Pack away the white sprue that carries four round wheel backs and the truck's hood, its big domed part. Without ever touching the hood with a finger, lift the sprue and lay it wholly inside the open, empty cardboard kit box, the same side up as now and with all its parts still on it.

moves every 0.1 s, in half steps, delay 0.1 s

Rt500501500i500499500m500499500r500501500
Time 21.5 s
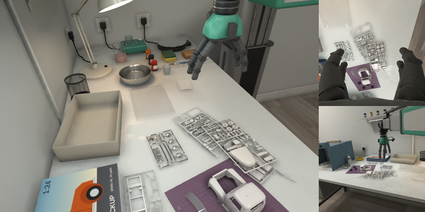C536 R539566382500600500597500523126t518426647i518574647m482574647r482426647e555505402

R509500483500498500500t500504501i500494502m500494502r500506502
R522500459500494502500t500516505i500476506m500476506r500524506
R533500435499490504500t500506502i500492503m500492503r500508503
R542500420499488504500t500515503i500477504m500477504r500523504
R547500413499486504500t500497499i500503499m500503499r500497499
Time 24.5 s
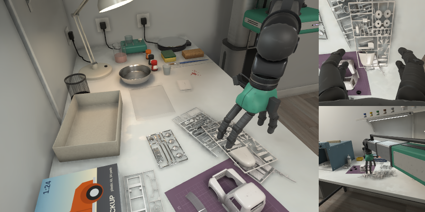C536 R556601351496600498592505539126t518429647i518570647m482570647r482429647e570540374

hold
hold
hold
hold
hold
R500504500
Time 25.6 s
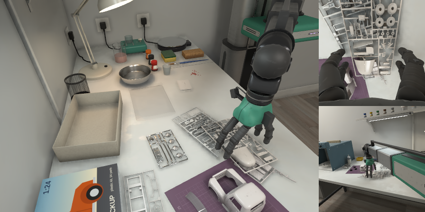C536 R556612351496600498592505539126t518429647i518571647m482571647r482429647e570550374

hold
hold
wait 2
Rt500501500i500499500m500499500r500501500
Rt500506500i500495500m500495500r500505500
hold
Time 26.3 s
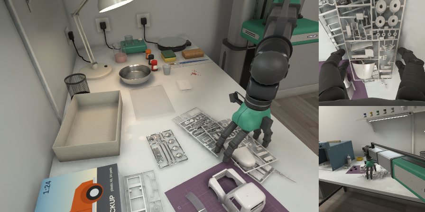C536 R556613351496600498592505539122t518431647i518569647m482569647r482431647e570552374

Ri500495500m500496500r500504500
Rt500502500i500497500m500497500r500503500
Rt500500501i500497501m500497501r500503501
Rt500502502i500494502m500494502r500506502
Rt500502501
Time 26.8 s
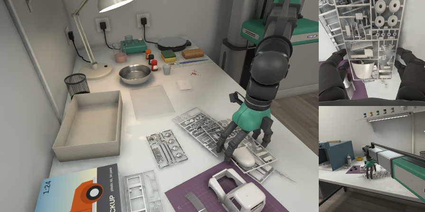C536 R556613351496600498592505539114t518434648i518564647m482564647r482435647e570552374

Ri500495501m500495501
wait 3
R500490500e500490500
R500474500e500474500
R500458500m500496501e500462500
R500448500e502456500
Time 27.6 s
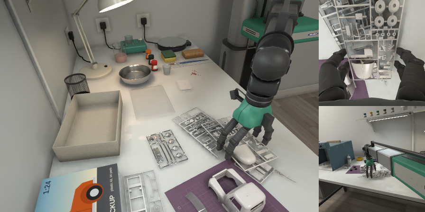C536 R556608351496600498592505539114t518434647i518564647m482564647r482435647e570547374

R500444500e502456500
R500444500e502458500
R500444500e500458500
R500450500e500458500
R500464500e500464498
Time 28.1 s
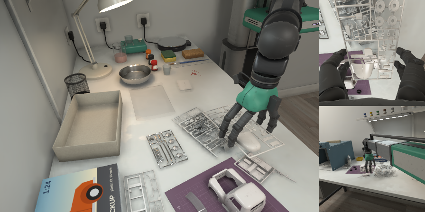C536 R556596351495600498592505539114t518434647i518564647m482564647r482435647e571534374

hold
hold
hold
hold
hold
R481500504
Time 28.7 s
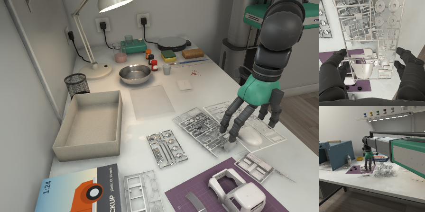C536 R556594351496600498592505539114t518434647i518564647m482564647r482435647e570532374

R460500509500502500500
R432500514500506498500
R411500518502506498500
R401500520502506500500
R401500520500508500500
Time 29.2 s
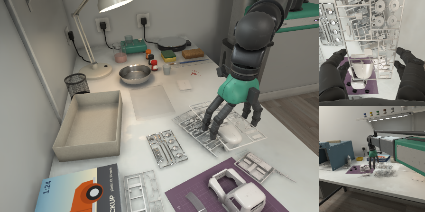C536 R539594354497600499593504536114t518434647i518564647m482564647r482435647e552532376

R403500520500508500500
R403500520500508500500
R403500518500506500500
R401500518502506500500
R403500520502508500500
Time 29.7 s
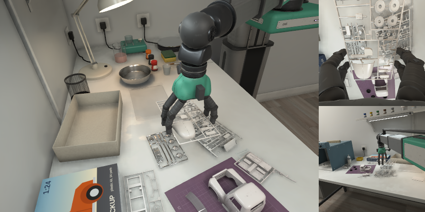C536 R512594359497600499596503529114t518434647i518564647m482564647r482435647e527532379

R403500520500508500500
R403500520500508498500
R403500518500506498500
R403500518500506500500
R403500520500508500500
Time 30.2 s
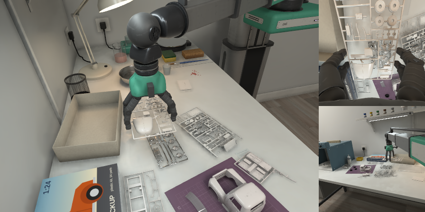C536 R484594365499600500597501522114t518434647i518564647m482564647r482435647e501532383

R403500518502508500500
R403500520502506500500
R403500520500506500500
R405500519500508500500
R415500516500508500500
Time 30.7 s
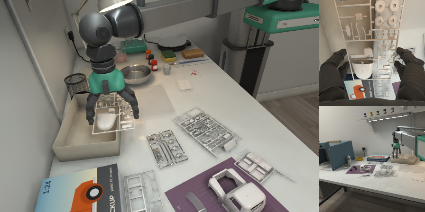C536 R457594370499600500599501515114t518434647i518564647m482564647r482435647e475532386

R430500513
R449500513500504500500
R466500506
R485500503
R496500501
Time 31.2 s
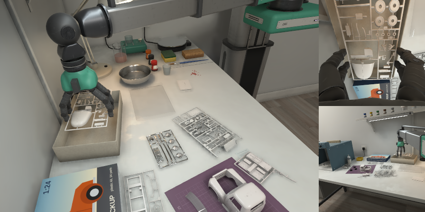C536 R442594373500600500599500511114t518434647i518564647m482564647r482435647e462532388

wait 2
R500500500
hold
R500510500e498510500
R500526500e498526500
R500542500e498538500
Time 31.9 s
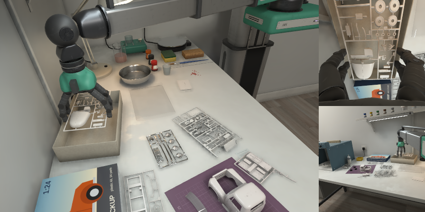C536 R442596373499600500599501512114t518434647i518564647m482564647r482435647e463535388

R500552500e498544500
R500556500e498544500
R500556500e498542500
R500556500e498542500
R500548500e498542500
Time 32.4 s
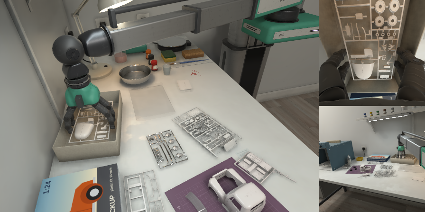C536 R442609373499600500599501512114t518434647i518564647m482564647r482435647e463547388

R500532500e498532500
hold
hold
R500500500500500500500
hold
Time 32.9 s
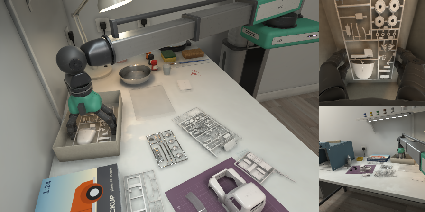C536 R442613373500600500599500511114t518434647i518564647m482564647r482435647e462551388

R500500500
Rt500501500i500498500m500498500r500503500
Rt500501500i500500501m500500501r500500501
Rt500498500i500502500m500502500r500498500
Rt500497500i500503500m500503500r500497500
Rt500496500i500503500m500503500r500496500
Rt500497500i500503500m500503500r500497500
Ri500503500m500503500
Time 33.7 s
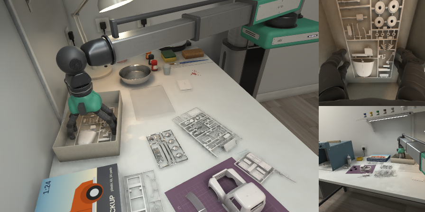C536 R442613373500600500599500511122t518431647i518568647m482568647r482431647e462551388

hold
hold
Rr500499500
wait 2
R500496500
R500484500e498484500
R500468500r500500499e498468500
R500454500e498460500
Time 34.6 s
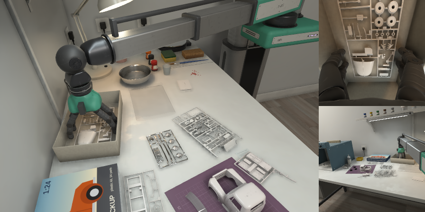C536 R442611373500600500599500511125t518429647i518571647m482571647r482429647e462548388

R500444500e498456500
R500444500e498456500
R500444500e498458500
R500446500e498458500
R500446500e498458500
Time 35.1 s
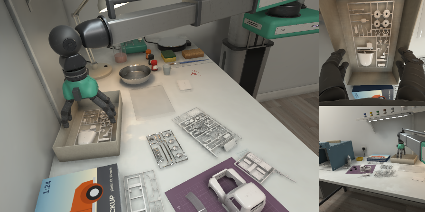C536 R442598373500600500599500511125t518429647i518571647m482571647r482429646e462535388

R500456500e498458500
R500472500e498472500
hold
hold
hold
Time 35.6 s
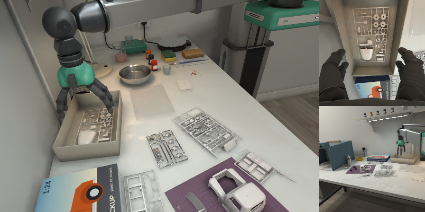C536 R442591373500600500599500511125t518429647i518571647m482571647r482429646e462529388

hold
hold
hold
hold
hold
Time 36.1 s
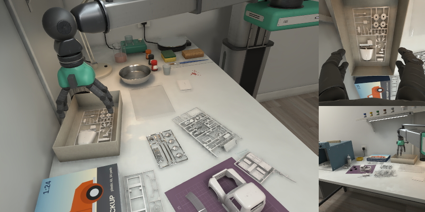C536 R442591373500600500599500511125t518429647i518571647m482571647r482429646e462529388

hold
hold
hold
hold
hold
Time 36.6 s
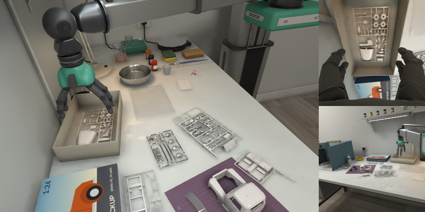C536 R442591373500600500599500511125t518429647i518571647m482571647r482429646e462529388

done
